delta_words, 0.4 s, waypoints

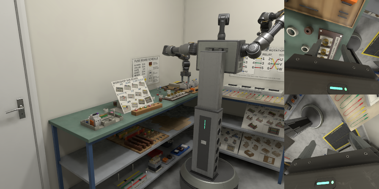R 1116 105 2032, 0 100 0, 91 0 41, 110. L 493 497 2441, 0 100 0, 78 0 -62, 65. Base. Camera 635, 0 25 97, 100 1 0

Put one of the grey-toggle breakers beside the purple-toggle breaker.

R right 0 L left 5 away 141 cw 1 B500500500
